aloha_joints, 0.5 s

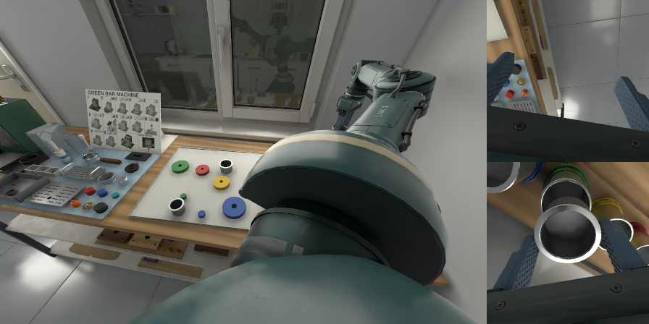R joints 62 112 -81 37 110 -88 -54, 25 -818 191, -1 0 -100, 36 93 0, 67. L joints 121 13 -99 73 -60 97 -121, 480 31 352, 0 0 -100, 0 100 0, 110. Torso joints 319. Base. Head -60 40. Camera 72 -74 517, 38 -66 -64, -87 -50 0
[2.117, 0.221, -1.730, 1.266, -1.053, 1.700, -2.105, 1.00, 1.081, 1.956, -1.415, 0.647, 1.912, -1.536, -0.937, 0.61, 0.319, 0.000, 0.000, 0.000, -1.046, 0.699]

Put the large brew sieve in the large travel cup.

[2.117, 0.221, -1.730, 1.267, -1.053, 1.700, -2.104, 1.00, 1.143, 1.995, -1.503, 0.705, 1.925, -1.497, -0.933, 0.52, 0.319, 0.000, 0.000, 0.000, -1.045, 0.699]
